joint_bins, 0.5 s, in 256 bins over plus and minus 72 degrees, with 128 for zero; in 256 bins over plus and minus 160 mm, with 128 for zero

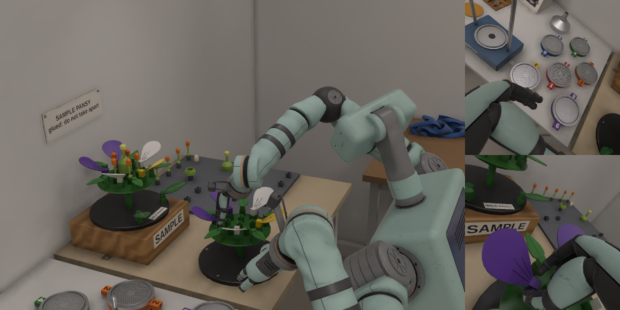R joints 150 29 -110 89 125 -97 173, 597 29 897, 22 19 -96, 59 -81 -2, 13, tips 13 21 105, 13 58 105, 6 36 62. L joints 159 147 -77 134 -99 123 -108, 330 353 1038, 36 -80 -48, -52 -60 62, 81, tips 13 10 103, 18 -89 104, 3 -89 105. Torso joints 75. Base. Camera -77 1222 1680, 43 -81 -41, -89 -46 -3

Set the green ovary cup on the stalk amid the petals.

143 133 132 122 148 114 120 42 128 128 128 128 128 128 128 128 128 128 128 128 128 128 128 128 255 128 128 128 128 128 128 128 128 128 128 128 128 128
